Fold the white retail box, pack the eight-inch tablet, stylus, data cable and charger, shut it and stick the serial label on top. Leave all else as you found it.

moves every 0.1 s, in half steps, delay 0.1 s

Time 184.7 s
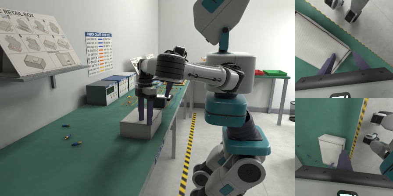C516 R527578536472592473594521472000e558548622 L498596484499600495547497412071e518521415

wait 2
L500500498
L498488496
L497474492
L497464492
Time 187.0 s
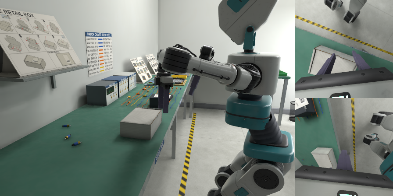C516 R568578546465592482582521446000e622549619 L523586503497600495520496402070e526517430

L498502498 B490500486
R496502500
hold
hold
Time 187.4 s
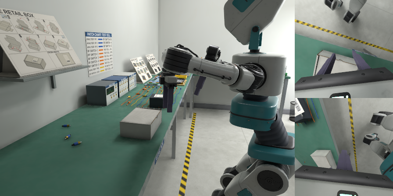C516 R571578546465592483580521444000e627549618 L525586504497600495518496402070e526518432

hold
hold
hold
R490508529499488514530
R481514559498476530500
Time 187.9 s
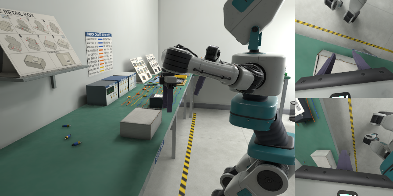C516 R571578546465592483580521444000e627548618 L525586504497600496518496402070e526518431

R478520578497470540500
R473522586498466546500
R471524588500464548500
R471522590500464548500
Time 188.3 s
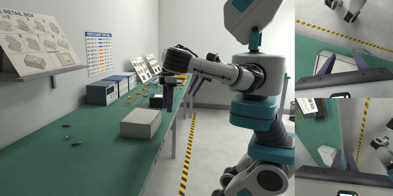C516 R566582562446579471582542461030e655559626 L526586504497600496518496402070e526518431

R471520586502468548500
R471520584504474548500
R471520584508480551500
R471520584510482553500e530556470
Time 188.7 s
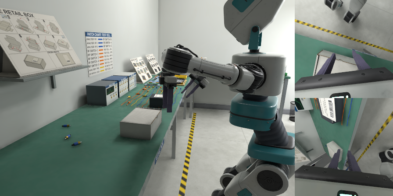C516 R558588583428554455566572481030e681564623 L526586504497600496518496402070e526518431

R471520586510482553500e502594456
R473524588510482553500e472604450
R476522578510486549500
R479516559507488539500
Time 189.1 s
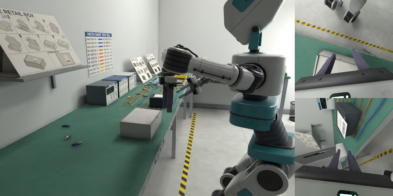C516 R553592600419529449539592491030e680579616 L526586504497600496518496402070e526518431

R487508531506492525500
R493500509
R498500500
hold
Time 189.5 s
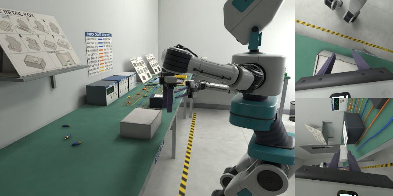C516 R550594608418514445520598496030e672587612 L526586504497600496518496402070e526518431

hold
hold
R492502499
R484504503
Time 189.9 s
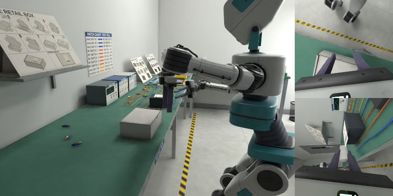C516 R549594608418515445521598496030e672587612 L526586504497600496518496402070e526518431

R476504504
R471506506
R467506507
R467506507
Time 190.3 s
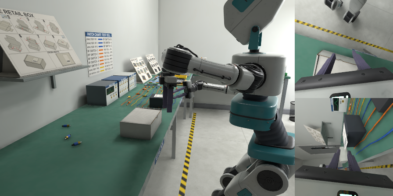C516 R544595609418515445520598496030e667588612 L526586504497600495518496402070e526518431

R473506506
R482504505
R490502503
hold
